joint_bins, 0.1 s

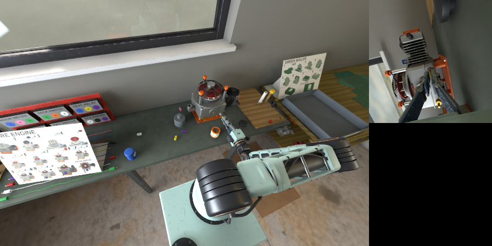R joints 96 88 24 107 93 65 74, 432 -328 847, 100 -4 0, -1 -3 -100, 6. Torso joints 410. Base. Camera -10 111 1538, 58 -20 -79, -33 -94 0

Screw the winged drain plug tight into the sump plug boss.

128 128 128 128 127 127 169 0 128 128 128 128
